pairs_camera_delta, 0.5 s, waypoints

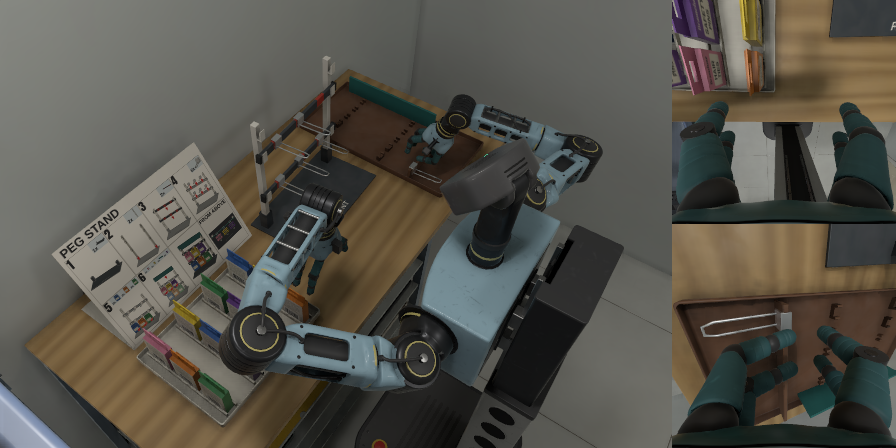R 250 -195 1657, -31 41 86, -75 -66 4, 22, tips 19 4 121, 19 42 131, -19 43 131, -19 7 118. L -33 88 1271, -2 57 82, 56 -67 48, 112, tips 19 66 131, 19 -66 131, -19 -66 131, -19 66 131. Base. Camera 2015, 0 -63 -77

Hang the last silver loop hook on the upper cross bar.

R: position x=+1 y=+30 z=+38 rotation rx=+0.0 ry=+0.8 rz=+0.0 grip=-1 thumb thumb_x=+0 thumb_y=+0 thumb_z=+0 index index_x=+0 index_y=+0 index_z=+1 middle middle_x=+0 middle_y=+0 middle_z=+0 ring ring_x=+0 ring_y=+0 ring_z=+0 | L: position x=+0 y=+0 z=+0 | base forward=+0 left=+0 turn_left=+0.0
